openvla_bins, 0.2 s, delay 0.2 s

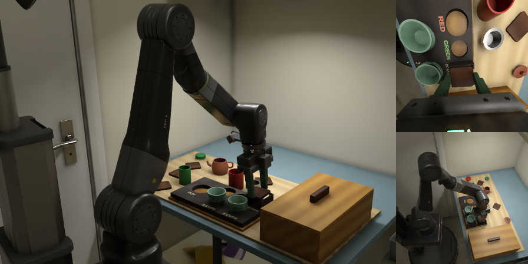R 176 168 1263, 12 94 32, 69 -31 66, 53. Base. Camera 641, -3 -95 -32

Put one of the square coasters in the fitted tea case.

129 135 130 129 126 134 109 128 128 128
